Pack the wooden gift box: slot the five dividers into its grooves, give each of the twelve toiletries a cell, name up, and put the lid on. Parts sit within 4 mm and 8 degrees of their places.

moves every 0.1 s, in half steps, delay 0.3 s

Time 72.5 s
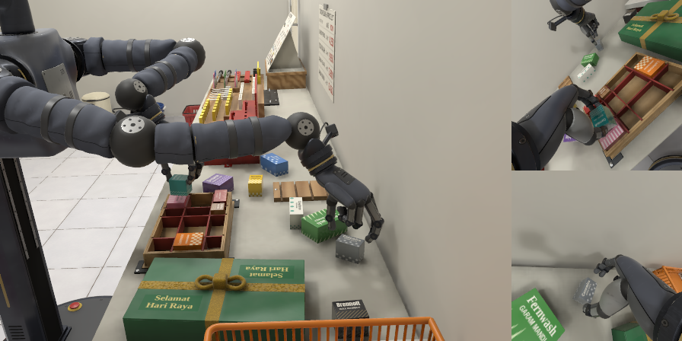C522 R547613452500600500583500444066t515506624i523587626m507587625r490540566l479539560e446562452 L454603502500600500402500521036t516480624i523428625m505428625r490457556l478458551e455543586

L493518486e491542476
hold
L500500500500500500500
hold
L500502500
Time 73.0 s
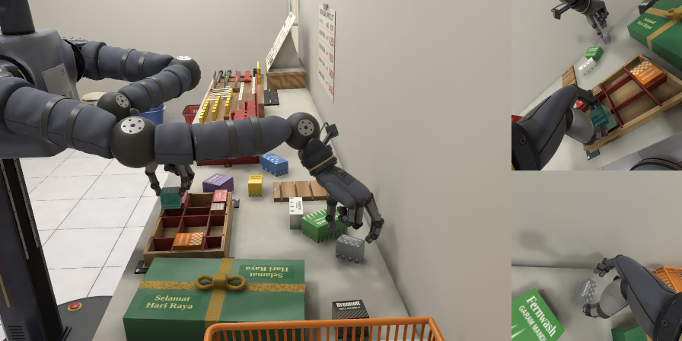C522 R547613452500600500583500444066t515506624i523587626m507587625r490540566l479539560e446562452 L450606494500600500400500501036t516480624i523428625m505428625r490457556l478458551e452554570

L501514502501502502500
L501524502501506502500e497526510
L503524501t503456481i498524492m500523491e495534510
L500522500e493534505
L500528500e492536501
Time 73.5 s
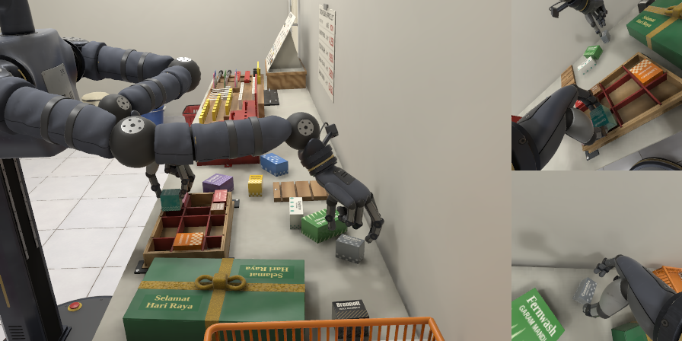C522 R547613452500600500583500444066t515506624i523587626m507587625r490540566l479539560e446562452 L450608494500600501400500502036t516480624i523428625m505428625r490457556l478458551e452554570

L500532500e489544504
L500526500e491534503
L498514501
L498506501
hold
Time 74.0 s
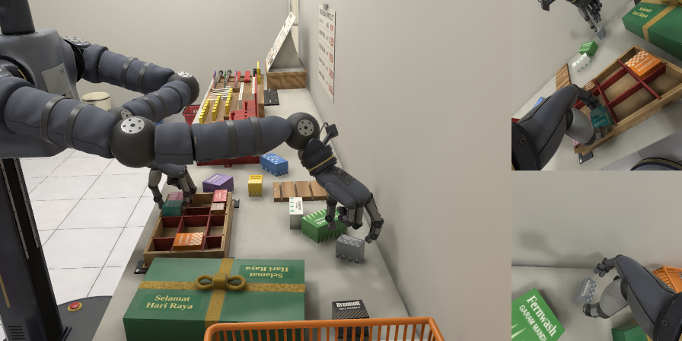C522 R547613452500600500583500444066t515506624i523587626m507587625r490540566l479539560e446562452 L450616494499600501400499504036t514480624i524429625m506428625r490457556l478458551e450565572

hold
L500474500t506456481
L500446500
L500436500
L498444501
L498468501
